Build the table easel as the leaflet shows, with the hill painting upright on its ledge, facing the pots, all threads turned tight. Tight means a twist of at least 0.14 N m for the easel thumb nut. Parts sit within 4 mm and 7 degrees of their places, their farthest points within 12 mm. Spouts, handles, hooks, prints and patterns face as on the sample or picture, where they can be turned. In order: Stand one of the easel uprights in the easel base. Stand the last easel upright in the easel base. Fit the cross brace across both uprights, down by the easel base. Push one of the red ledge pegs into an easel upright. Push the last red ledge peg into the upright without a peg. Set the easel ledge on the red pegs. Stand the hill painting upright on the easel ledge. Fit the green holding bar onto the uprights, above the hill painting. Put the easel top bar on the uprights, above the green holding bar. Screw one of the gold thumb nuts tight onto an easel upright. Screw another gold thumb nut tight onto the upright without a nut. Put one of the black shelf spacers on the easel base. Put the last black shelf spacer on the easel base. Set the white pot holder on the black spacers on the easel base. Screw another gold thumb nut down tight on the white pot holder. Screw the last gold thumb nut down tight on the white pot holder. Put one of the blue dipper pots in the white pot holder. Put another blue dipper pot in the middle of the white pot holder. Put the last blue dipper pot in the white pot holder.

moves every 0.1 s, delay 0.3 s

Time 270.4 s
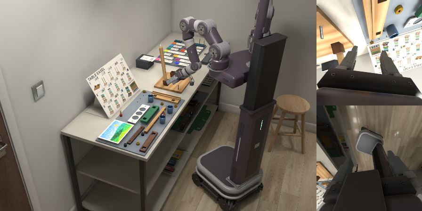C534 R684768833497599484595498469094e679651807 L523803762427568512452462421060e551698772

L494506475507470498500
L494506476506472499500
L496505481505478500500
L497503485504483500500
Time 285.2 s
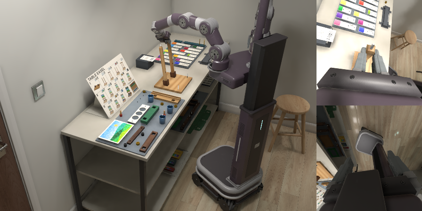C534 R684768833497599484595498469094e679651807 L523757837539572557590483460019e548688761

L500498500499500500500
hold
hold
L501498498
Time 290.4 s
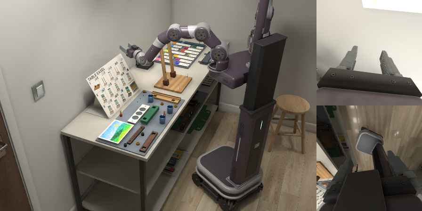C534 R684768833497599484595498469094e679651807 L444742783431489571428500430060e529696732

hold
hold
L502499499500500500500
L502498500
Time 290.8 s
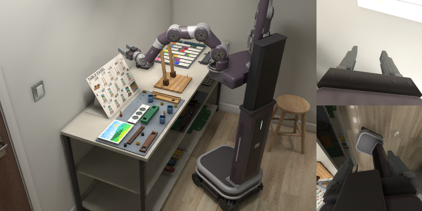C534 R684768833497599484595498469094e679651807 L443742782429488570430503429060e529696732

L502498500
hold
hold
L494503483509495493500
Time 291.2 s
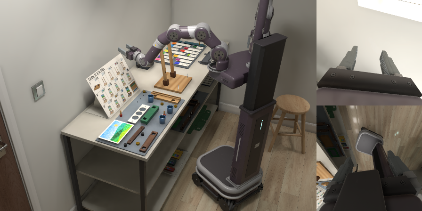C534 R684768833497599484595498469094e679651807 L444742782429488570430503429060e529696732

L487507466518489485500
L485509458522487483500
L486510458522487484500
L489510463520488487500
L492508468517490489500
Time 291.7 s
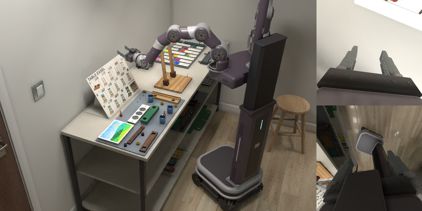C534 R684768833497599484595498469094e679651807 L440744773421488560439525425060e528697730

L496506476512493492500
L498505481510494494500
L497507475513492494500
L496510466518490492500
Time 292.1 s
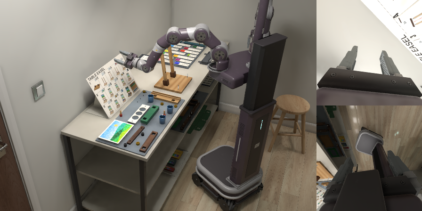C534 R684768833497599484595498469094e679651807 L435748759411489544458555428060e528699727

L497513459522488490500
L498515455524486490500
L500515454525485491500
L502516454526485492500
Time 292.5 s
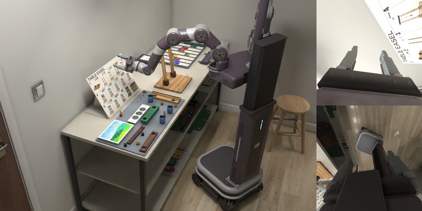C534 R684768833497599484595498469094e679651807 L433752747405491531473574438060e527700724

L505517454526485493500
L507518454526484494500
L510519455526484496500
L512520455526484497500
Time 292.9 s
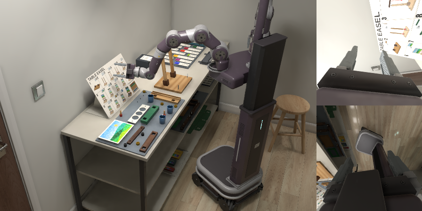C534 R684768833497599484595498469094e679651807 L433760727400497507494594467060e527702720

L514520456526483498500
L516520457526482499500
L518520458525482500500
L520521459524482501500
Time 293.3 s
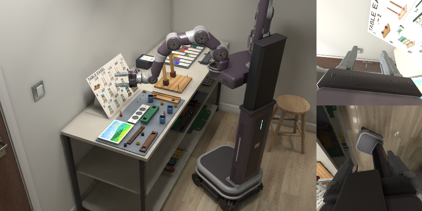C534 R684768833497599484595498469094e679651807 L437769708401504484503600506060e527705717

L521520463523483502500
L520518467521484503500
L516513476515487502500
L512508484510491502500
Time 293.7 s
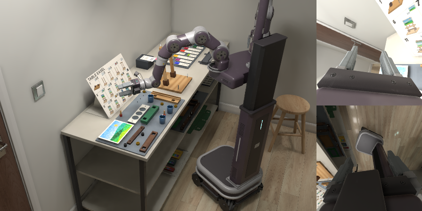C534 R684768833497599484595498469094e679651807 L445778690408514463497591542060e527707713

L512508485510491502500
L516512481512489503500
L523516475516485504500
L528519471520481506500
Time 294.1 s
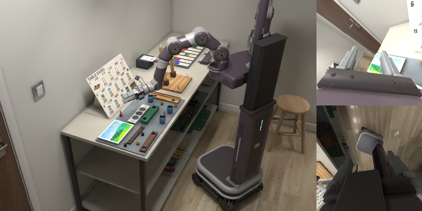C534 R684768833497599484595498469094e679651807 L451784681415520451485580559060e527708711

L531521470521479507500
L533522471520479508500
L535522473519478509500
L536521475519477509500
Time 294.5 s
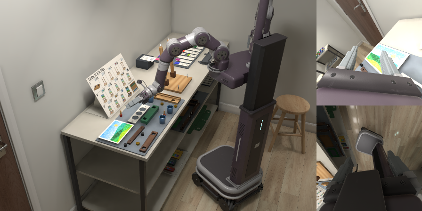C534 R684768833497599484595498469094e679651807 L461791670426528439464561571060e528710708

L537521478518477510500
L538520479517476510500
L537520480517476510500
L536520481516477510500
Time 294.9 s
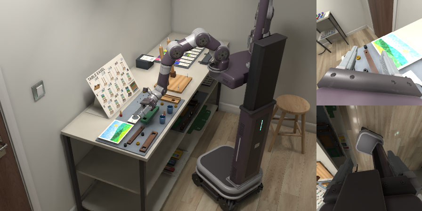C534 R684768833497599484595498469094e679651807 L476801658444539427434533568060e530713704

L531517485513481508500
L523511490509486506500
L513505495505493503500
hold
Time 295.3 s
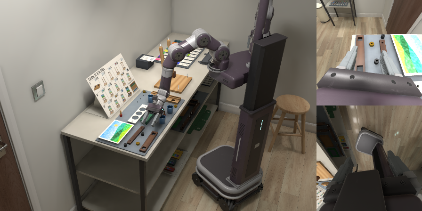C534 R684768833497599484595498469094e679651807 L491810650463550422412507546060e531714700

hold
L500499500500500500500
L500501500500500500492
L499506499
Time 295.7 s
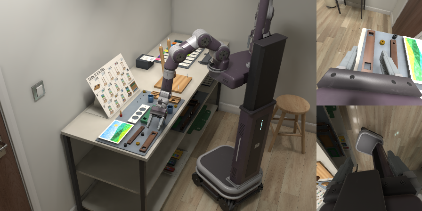C534 R684768833497599484595498469094e679651807 L496812648468554422408500538060e532714699

L497511499501499500500
L496514498
L496515498
L498515497
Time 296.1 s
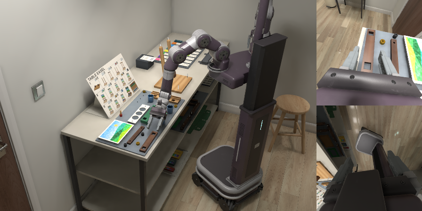C534 R684768833497599484595498469094e679651807 L495815648469554422407500538052e532717698

L498515496
L498514495
L499513496
L500507498
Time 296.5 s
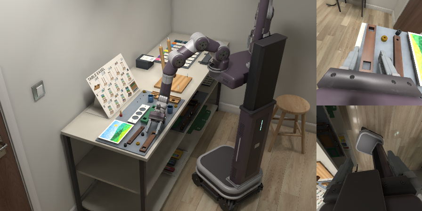C534 R684768833497599484595498469094e679651807 L494822646469555422407500537052e531724697

L500501499
L501499500
L501499500500500500460
L501499500500500500460
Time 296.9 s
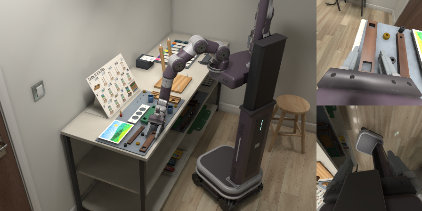C534 R684768833497599484595498469094e679651807 L493826645469555422407500537052e531728697

L501499500500500500460
L501499500500500500490
L501498500500500500490
L501492500500500500490
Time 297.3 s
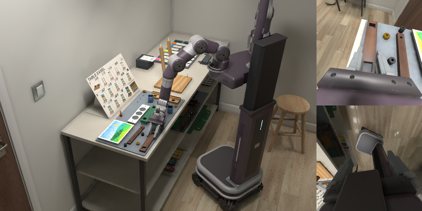C534 R684768833497599484595498469094e679651807 L493826645469555422407500537035e531728697

L500485500
L500480500
L501478501
L501481501
L501485500
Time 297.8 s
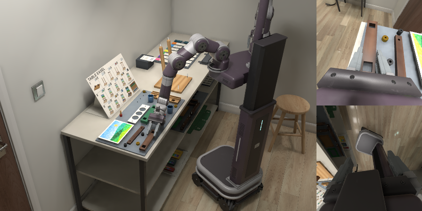C534 R684768833497599484595498469094e679651807 L493821645469555422407500538035e531723696

L501492499
hold
L501499500
hold
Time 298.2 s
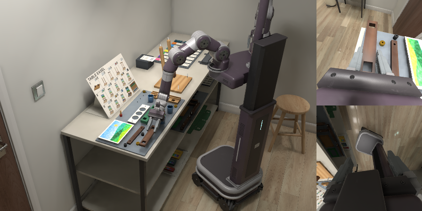C534 R684768833497599484595498469094e679651807 L493815645469555422407500538035e532717697

L499497501499501499500
L491491505496507496500
L482485510492514493500
L475479514488519491500
L470476516486522489500
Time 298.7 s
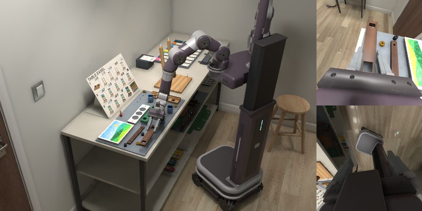C534 R684768833497599484595498469094e679651807 L492814645468554422408502539035e531716697

L469474517485523488500
L470475518485523488500
L470475519484523489500
L471475520484523489500
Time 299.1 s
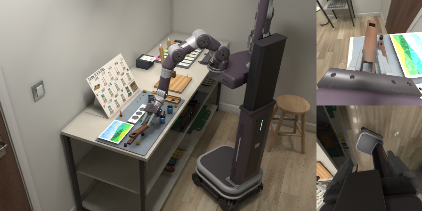C534 R684768833497599484595498469094e679651807 L481805651454547425425524561035e530712701

L472474521483522490500
L473475523482522490500
L474475524481522491500
L476475525481521492500
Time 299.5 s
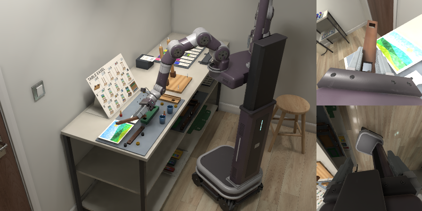C534 R684768833497599484595498469094e679651807 L468795660437539433455551573035e530707704

L477474527480521493500
L478475528479521493500
L479475529479520494500
L481476530479519495500
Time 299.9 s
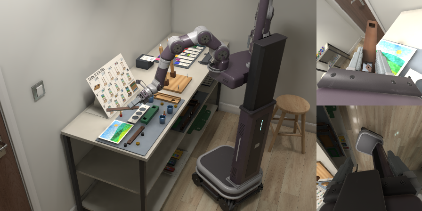C534 R684768833497599484595498469094e679651807 L456785670422532446486575564035e530702707

L482476531478519496500
L484476531477519496500
L486477532476519497500
L487478533477519498500
